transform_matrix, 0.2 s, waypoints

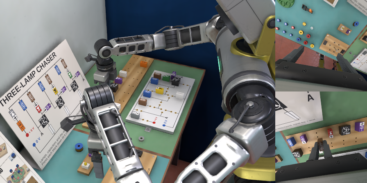R 500 -262 845, 0 0 -100, -25 -97 0, 15. L 408 206 1006, 0 0 -100, 0 -100 0, 110. Base. Camera 256 757 1704, 8 -77 -64, -99 -12 1
right matrix: 0.967 -0.253 0.005 0.500 -0.253 -0.967 -0.001 -0.262 0.005 0.000 -1.000 0.845; gripper: 0.015
left matrix: 1.000 0.000 -0.001 0.408 0.000 -1.000 -0.001 0.206 -0.001 0.001 -1.000 1.006; gripper: 0.110
base: 0.000 0.000 0.000

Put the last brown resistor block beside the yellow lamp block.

right matrix: 0.967 -0.255 -0.001 0.456 -0.255 -0.967 0.003 -0.290 -0.002 -0.003 -1.000 0.846; gripper: 0.000
